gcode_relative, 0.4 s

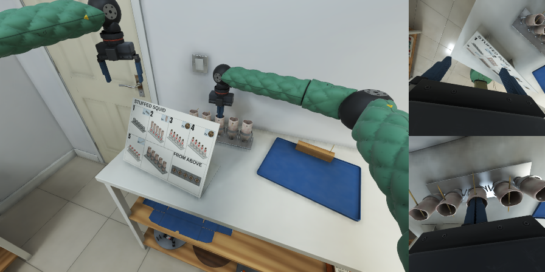R 924 -78 137, 0 0 -100, -31 -95 0, 2. L 806 300 374, 0 0 -100, 0 -100 0, 110. Base. Camera 153 3 633, 77 0 -63, 0 -100 0

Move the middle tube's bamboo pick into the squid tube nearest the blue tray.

T1 G91 G1 X-2.4 Y0.4 Z1.3 A-0.6 B-1.4 C0.0 S0.0
